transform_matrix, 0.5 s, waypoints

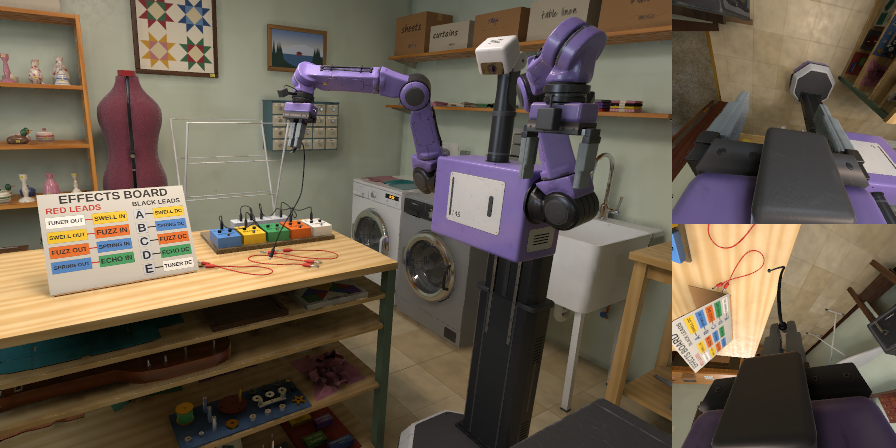R 500 -399 1290, 26 15 -95, -52 85 0, 11. L 380 394 1304, 0 0 -100, 0 -100 0, 94. Base. Camera 1095 864 1413, -49 -83 -26, -86 50 3
right matrix: -0.814 -0.521 0.258 0.500 -0.498 0.854 0.154 -0.399 -0.301 -0.003 -0.954 1.290; gripper: 0.011
left matrix: 1.000 0.000 0.003 0.380 0.000 -1.000 0.000 0.394 0.003 0.000 -1.000 1.304; gripper: 0.094
base: 0.000 0.000 0.000

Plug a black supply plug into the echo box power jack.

right matrix: -0.815 -0.521 0.255 0.502 -0.498 0.854 0.154 -0.399 -0.298 -0.001 -0.955 1.289; gripper: 0.000
left matrix: 1.000 0.001 -0.001 0.384 0.001 -1.000 0.000 0.394 -0.001 0.000 -1.000 1.303
base: -0.035 0.000 -0.001
